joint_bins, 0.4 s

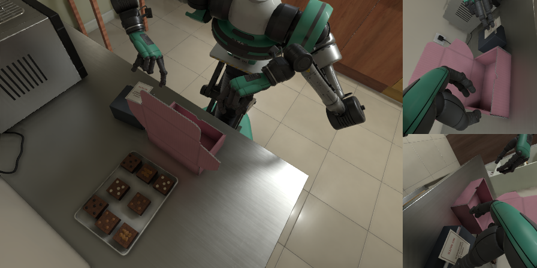R joints 96 84 -74 127 112 -60 -57, 432 -204 1028, 42 0 -91, 0 100 0, 96, tips 15 -12 123, 24 105 124, 6 106 125, -10 40 66, -22 39 59. L joints 55 51 -25 136 69 -81 -2, 434 107 1063, 37 -1 -93, -46 87 -19, 32, tips 15 -23 124, 23 -70 125, 6 -70 125, -10 -40 66, -21 -39 59. Torso joints 224. Base. Camera 849 184 1586, -48 -18 -86, -48 87 8

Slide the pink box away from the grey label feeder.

128 129 128 128 129 128 127 255 128 128 128 128 128 128 128 128 128 128 128 128 128 128 128 129 127 127 128 127 127 129 85 128 128 128 128 128 128 128 128 128 128 128 128 128 128 128 128 176 204 114
